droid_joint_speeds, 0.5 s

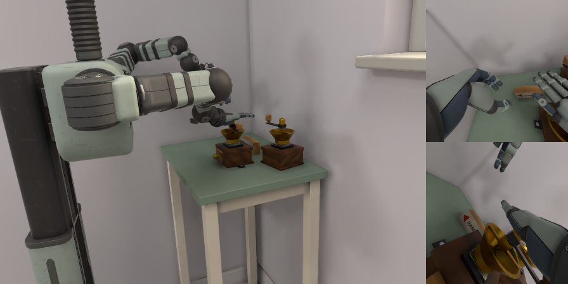R joints 90 -19 74 76 37 52 -42, 487 268 102, 40 24 -88, 77 43 47, 24, tips 46 88 62, 23 120 81, 4 128 86, -15 122 82. L joints 153 75 40 123 70 18 0, 471 370 205, 25 -27 -93, -75 -66 -1, 34, tips 13 -16 104, 20 -62 106, 5 -63 106, -8 -34 55. Torso joints 760. Base. Camera 162 -906 429, 19 94 -28, 97 -21 -7

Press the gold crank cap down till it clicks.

[0.09, 0.01, 0.11, 0.05, 0.17, -0.01, 0.10, 0.70, 0.000, 0.000, 0.000, 0.000, 0.000, 0.000, 0.000, 0.000, 0.000, 0.000, 0.000, 0.000, 0.02, 0.01, 0.01, 0.03, 0.03, 0.00, 0.02, 0.58, 0.000, 0.000, 0.000, 0.000, 0.000, 0.000, 0.000, 0.000, 0.000, 0.000, 0.000, 0.000, -0.002, 0.000, 0.000, 0.000]
